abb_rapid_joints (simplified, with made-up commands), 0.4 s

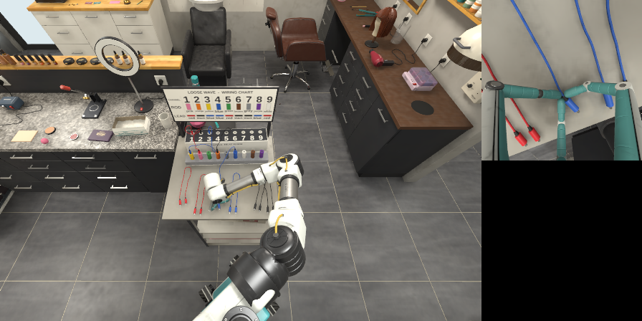R joints 55 56 -92 115 58 -71 -106, 446 -244 860, 0 0 -100, -99 16 0, 7, tips 0 -7 167, 10 6 168, -9 5 168. Torso joints 533. Base. Head -42 57. Camera 26 -56 2044, 40 -35 -85, -66 -75 0
MoveAbsJ [55.3,55.7,-92.3,115.0,57.6,-71.3,-105.9], v10, fine, tool0;
g_MoveTo 6.7;
Set_thumb [0.0,-7.3,167.5];
Set_index [9.8,6.3,168.3];
Set_middle [-9.2,4.6,167.8];
Set_torso [532.7];
Set_base [0.0,0.0,0.0];
Set_head [-41.5,57.5];

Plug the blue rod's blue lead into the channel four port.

MoveAbsJ [55.2,55.6,-92.4,114.9,57.5,-71.3,-105.8], v10, fine, tool0;
g_MoveTo 4.7;
Set_thumb [0.0,1.2,167.3];
Set_index [10.8,7.0,167.7];
Set_middle [-10.5,6.4,167.8];
Set_base [-0.1,-0.1,0.0];
Set_head [-41.4,57.5];
